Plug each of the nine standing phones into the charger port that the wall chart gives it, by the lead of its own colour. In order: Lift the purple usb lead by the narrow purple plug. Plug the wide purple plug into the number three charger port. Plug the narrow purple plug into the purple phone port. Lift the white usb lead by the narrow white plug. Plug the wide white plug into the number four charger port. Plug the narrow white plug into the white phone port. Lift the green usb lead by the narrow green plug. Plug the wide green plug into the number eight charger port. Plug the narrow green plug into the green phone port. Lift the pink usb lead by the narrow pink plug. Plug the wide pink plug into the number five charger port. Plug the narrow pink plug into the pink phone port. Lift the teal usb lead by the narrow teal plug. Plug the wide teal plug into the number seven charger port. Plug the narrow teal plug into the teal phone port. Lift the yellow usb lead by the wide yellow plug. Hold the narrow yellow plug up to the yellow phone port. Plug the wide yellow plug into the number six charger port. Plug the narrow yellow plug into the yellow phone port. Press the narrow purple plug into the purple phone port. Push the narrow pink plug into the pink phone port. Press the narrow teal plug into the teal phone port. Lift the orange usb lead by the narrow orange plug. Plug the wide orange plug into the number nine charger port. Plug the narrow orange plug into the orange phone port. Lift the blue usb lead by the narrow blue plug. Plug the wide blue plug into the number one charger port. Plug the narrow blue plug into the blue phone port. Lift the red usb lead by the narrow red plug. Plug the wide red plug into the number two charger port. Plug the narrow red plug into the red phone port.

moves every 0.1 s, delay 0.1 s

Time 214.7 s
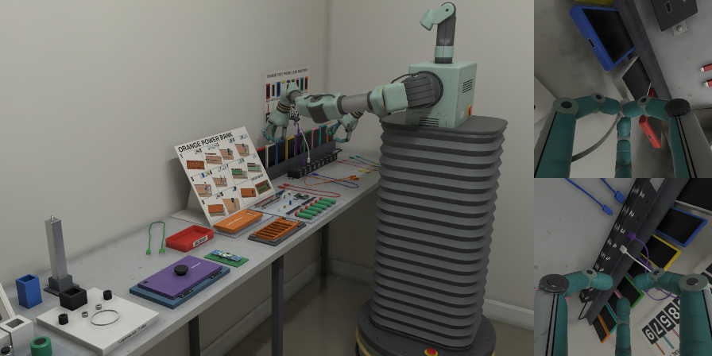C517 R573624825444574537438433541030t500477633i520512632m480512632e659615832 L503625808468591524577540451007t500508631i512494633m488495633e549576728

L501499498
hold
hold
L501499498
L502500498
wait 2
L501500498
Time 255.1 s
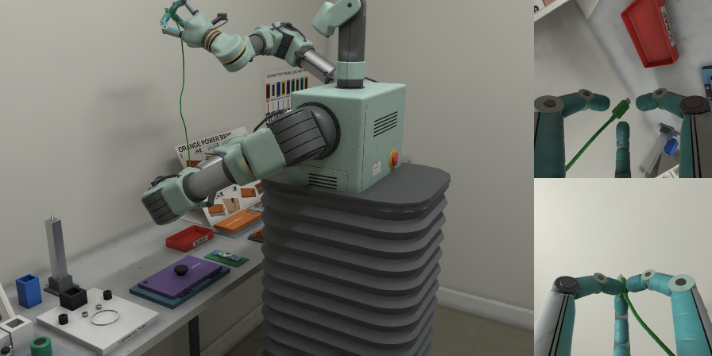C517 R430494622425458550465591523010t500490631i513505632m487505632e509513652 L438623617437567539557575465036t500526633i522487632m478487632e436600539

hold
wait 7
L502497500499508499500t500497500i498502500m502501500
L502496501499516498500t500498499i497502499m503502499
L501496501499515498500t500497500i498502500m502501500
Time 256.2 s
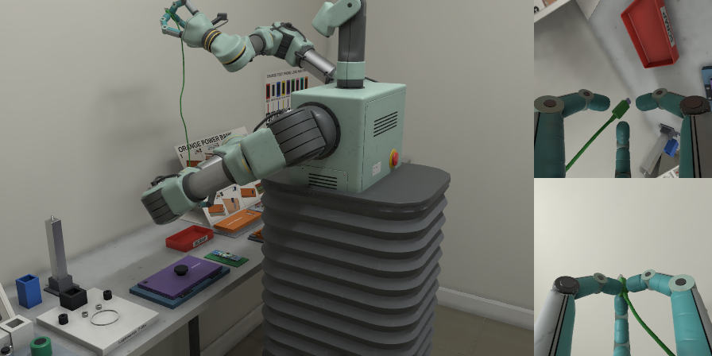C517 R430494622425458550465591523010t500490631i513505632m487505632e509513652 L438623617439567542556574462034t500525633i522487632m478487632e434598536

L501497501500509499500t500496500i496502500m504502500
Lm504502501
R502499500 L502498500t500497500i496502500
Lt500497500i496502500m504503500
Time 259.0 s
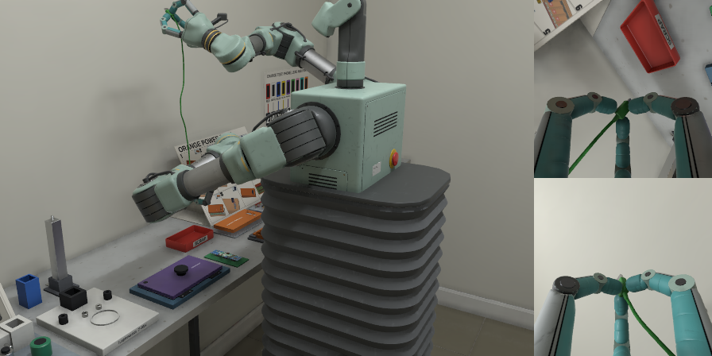C517 R430494622425458550465591523010t500490631i513505632m487505632e509513652 L438622618445568548552573456018t500516633i515492633m485491633e432597533

Lt500494500i496503500m504503500
hold
Li495503500m504503500
Lt500495499i500499499m500500499
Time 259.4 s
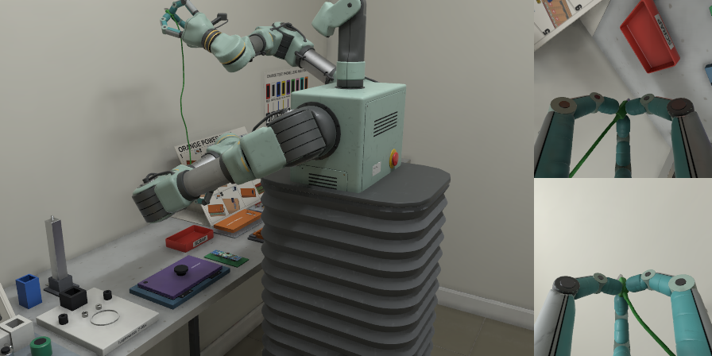C517 R430494622425458550465591523010t500490631i513505632m487505632e509513652 L438622618445568548552573456011t500511633i513494634m487493634e432597533

Lt500497497i494502496m506503496
Lt500491492i485507488m515508488
Lt500486488i478512480m522512480
Lt500485488i477512479m524512478
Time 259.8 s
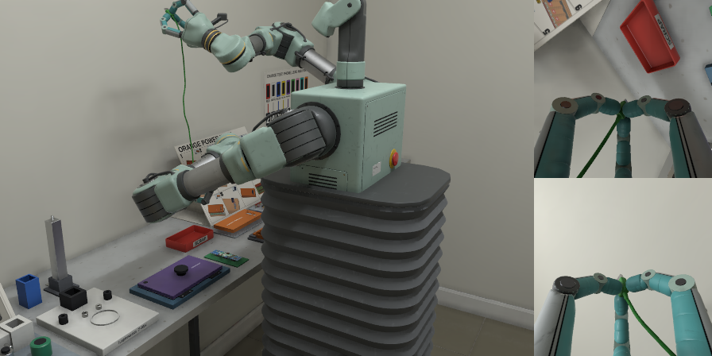C517 R430494622425458550465591523010t500490631i513505632m487505632e509513652 L438622618445568548552573456007t500508631i512494632m488494632e432597533

Lt500486489
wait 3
Lt500493495i487507490m513507490
Lt500500499i499500500m501500500
Lt500502500i501499500m499499500
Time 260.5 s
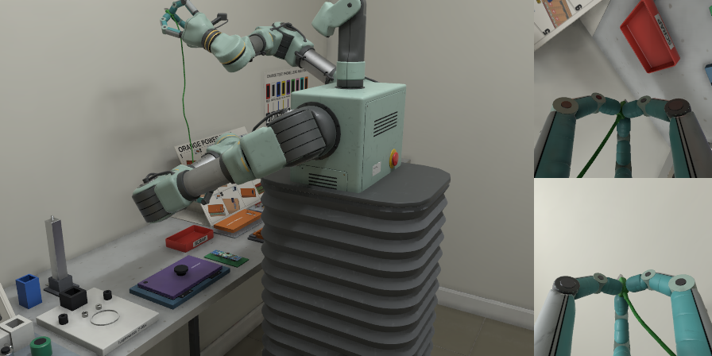C517 R430494622425458550465591523010t500490631i513505632m487505632e509513652 L438622618445568548552573456007t500508631i512494632m488494633e432597533

Lt500503500i502498500m498498500
Lt500504500i503498499m497498499
Lt500510501i507496500m493496500
Lt500514502i511493500m489493500
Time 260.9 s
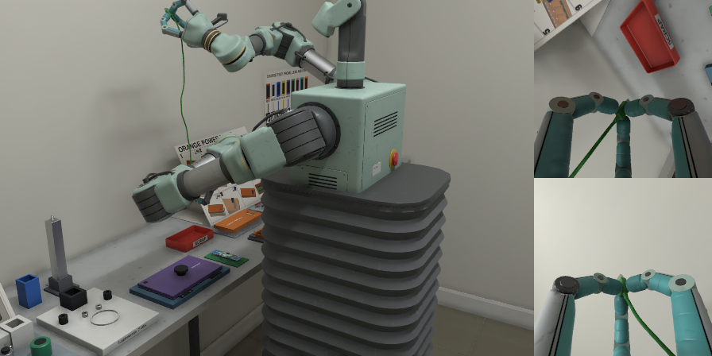C517 R430494622425458550465591523010t500490631i513505632m487505632e509513652 L438622618445568548552573456016t500513631i515492632m484492632e432597533

Li508495500m493495500
Lt500507500i504497500
Lt500503500
hold
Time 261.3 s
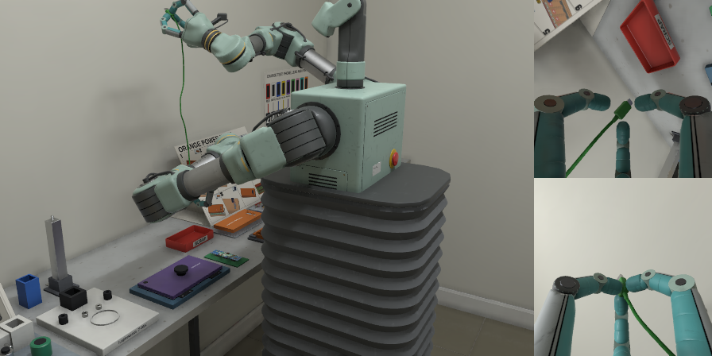C517 R430494622425458550465591523010t500490631i513505632m487505632e509513652 L438622618445568548552573456035t500525632i523488632m477487632e432597533

hold
hold
hold
hold
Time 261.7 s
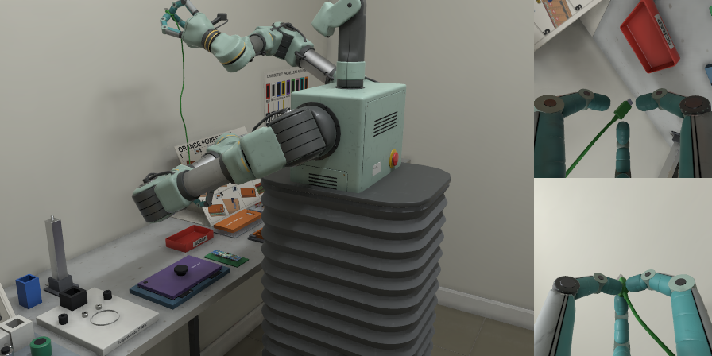C517 R430494622425458550465591523010t500490631i513505632m487505632e509513652 L438622618445568548552573456036t500526633i523487632m477487632e432597533

hold
hold
hold
hold
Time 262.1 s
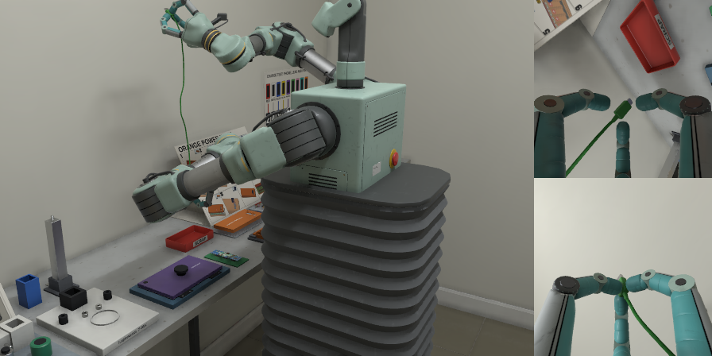C517 R430494622425458550465591523010t500490631i513505632m487505632e509513652 L438622618445568548552573456036t500526633i523487632m477487632e432597533

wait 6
L502499501500488501500t500498499i499500499m501501499
L502498501500477501500t500494498i493503497m506504497
L503498503501472502500t500494500i496502500m504502500
L503496502501480502500t500496501
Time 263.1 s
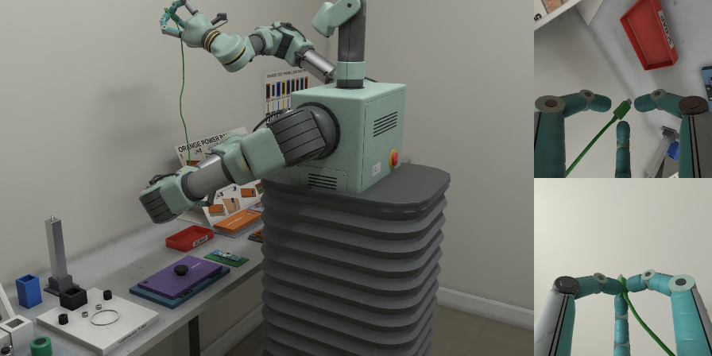C517 R429494622425458550465591524010t500490631i513505632m487505632e509513652 L438622618436568536560574468027t500521631i519489631m481489631e438601542

Lt500498501i498501502m503501502
Lt500498500i497502501m503502501
Lt500497500i496502500m504502500
Lt500497498i496503497m504503497
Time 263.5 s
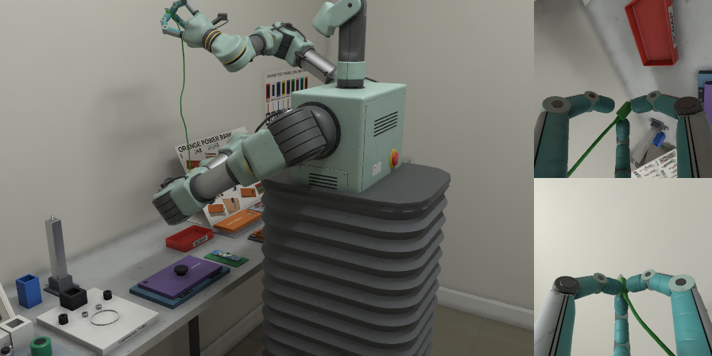C517 R430494622425458550465591523010t500490631i513505632m487505632e509513652 L438622618432567530561574473021t500518632i516491633m484491633e441603545

Lt500501500i499500500m501501500
Lt500498499i496502498m504502498
Lt500494497i491505495m509505495
Lt500500501i501500501m500500501
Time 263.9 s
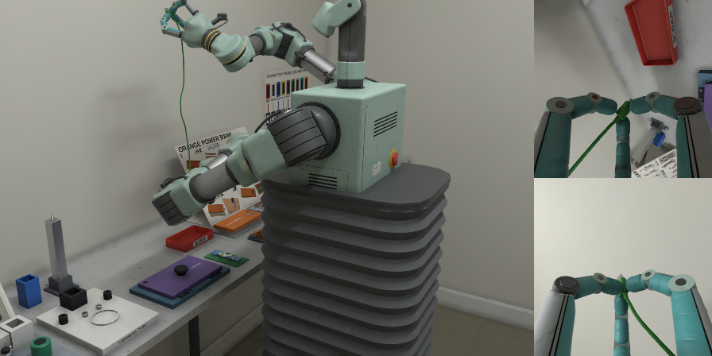C517 R430494622425458550465591523010t500490631i513505632m487505632e509513652 L438622618432567530561574473014t500516631i513493631m487493631e441603545

L501498499t500499500i499501500m501501500
Lt500498499i495502497m505501497
Lm506503496
Lt500497499i495502498m505502498
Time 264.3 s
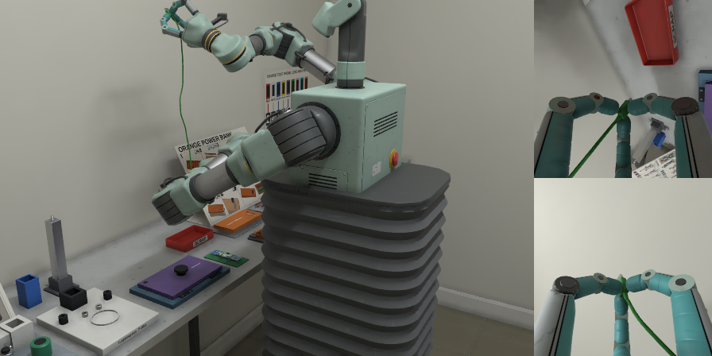C517 R430494622425458550465591523010t500490631i513505632m487505632e509513652 L438622618432567530561574473011t500514630i513494631m488494630e441603545

Lt500500501i497501500m503500500
Lt500501501i498500500m502499500
Lt500502501m501498500
Li499500499m501499500
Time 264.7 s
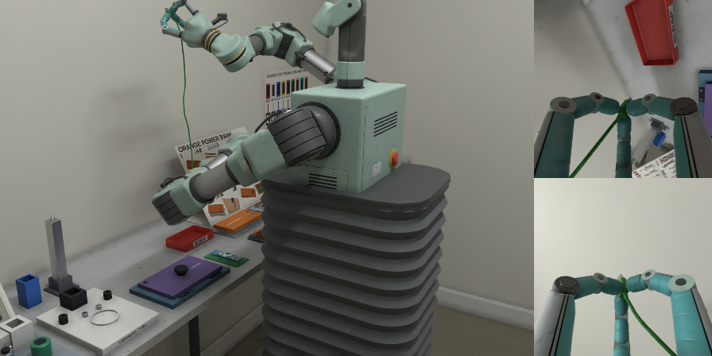C517 R430494622425458550465591523010t500490631i513505632m487505632e509513652 L438622618432567530561574473012t500514631i513494632m488494631e441603545

Li499499500m501499500
Lt500501501m501499500
Lt500502501i501498501m498498501
Lm498497501
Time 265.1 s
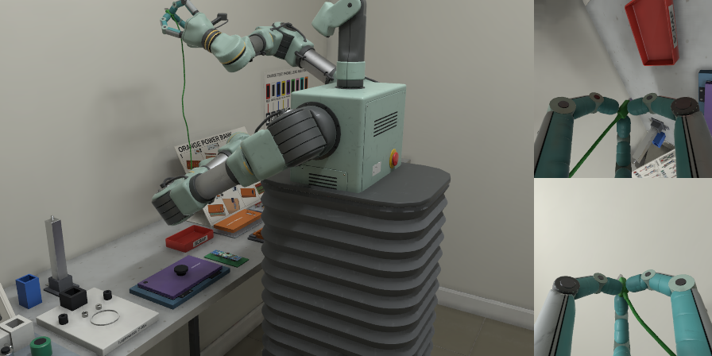C517 R430494622425458550465591523010t500490631i513505632m487505632e509513652 L438622618432567530561574473014t500516632i513493633m487493632e441603545

Li502498500
Li501499500
L502499499m500501500
Lm500501500
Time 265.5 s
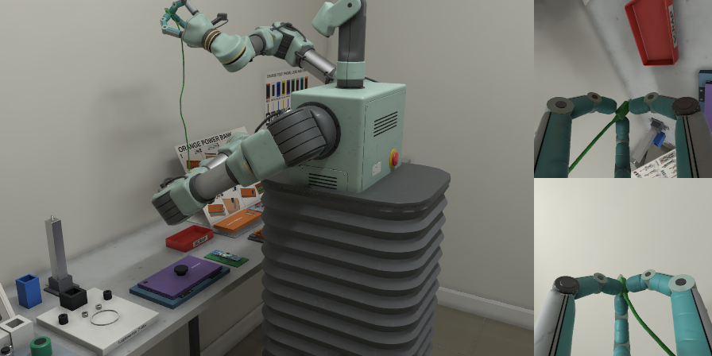C517 R430494622425458550465591523010t500490631i513505632m487505632e509513652 L438622618432567530561574473018t500517632i515491633m485491633e441603545

L501499499i500501500
hold
L501498499
hold
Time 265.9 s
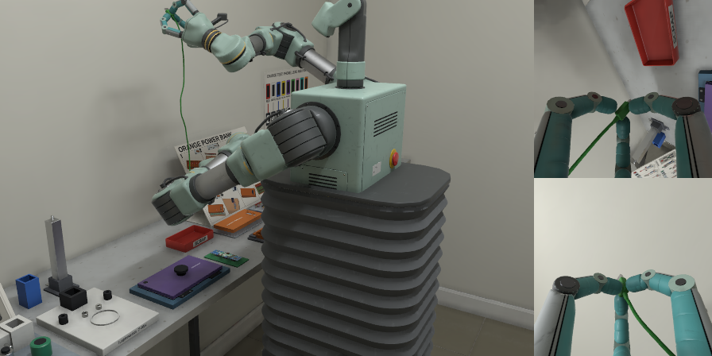C517 R430494622425458550465591523010t500490631i513505632m487505632e509513652 L438622618432567530561574473018t500517632i515492633m485492633e441603545

Lt500495500i495502500m505502500
hold
Li495502500m505502500
Lt500496500i500500499m500500499
